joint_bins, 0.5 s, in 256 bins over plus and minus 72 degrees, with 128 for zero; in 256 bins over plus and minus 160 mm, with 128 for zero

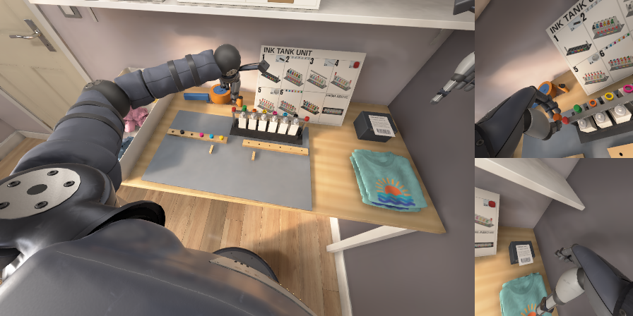R joints 97 34 -81 72 -122 87 -118, 701 -259 343, 0 0 -100, 89 -46 0, 96, tips 15 -12 123, 21 106 124, 4 106 125, -13 107 122, -28 104 102. L joints 68 50 -68 96 43 -83 69, 622 305 180, 0 0 -100, -89 -45 1, 10, tips 14 -34 124, 24 -59 126, 6 -58 125, -10 -43 56, -22 -42 51. Torso joints 720. Base. Head 27 56. Camera 113 32 619, 50 25 -83, 46 -89 0

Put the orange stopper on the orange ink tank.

128 128 128 128 128 128 128 255 128 128 128 128 128 128 128 128 128 128 128 128 128 128 128 127 110 125 109 125 141 116 0 128 128 128 128 129 128 128 128 128 128 128 128 128 128 128 128 128 128 128 128 128
